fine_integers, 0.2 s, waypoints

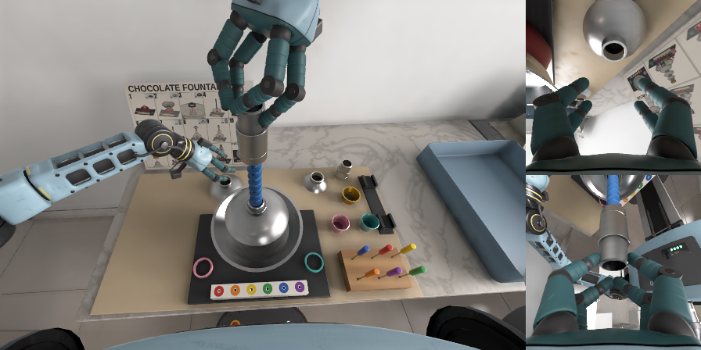R 344 11 487, -41 40 -82, -71 -71 0, 30, tips 19 -22 131, 19 24 131, -19 7 126, -19 -7 126. L 539 105 136, 28 -51 -82, 87 50 -1, 64, tips 18 41 132, 19 -40 131, -19 -40 131, -19 40 131. Base. Head -3 54. Camera 127 -3 644, 59 -3 -81, -5 -100 0
34370,1131,48697,-25835,10672,8157,3047,1899,-2242,13059,1857,2425,13079,-1857,681,12616,-1857,-684,12614,53855,10518,13587,12918,22337,-4217,6442,1841,4069,13162,1857,-3993,13099,-1857,-4002,13091,-1857,3974,13095,0,0,0,-467,9410

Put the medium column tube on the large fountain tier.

34371,1259,46034,-25843,10676,8148,1609,1891,-898,12661,1857,441,12406,-1857,479,12493,-1857,-455,12422,53841,10554,13590,12924,22342,-4206,6509,1842,4061,13161,1857,-4076,13156,-1857,-4015,13093,-1857,3857,13083,-2,-4,-3,-493,9409
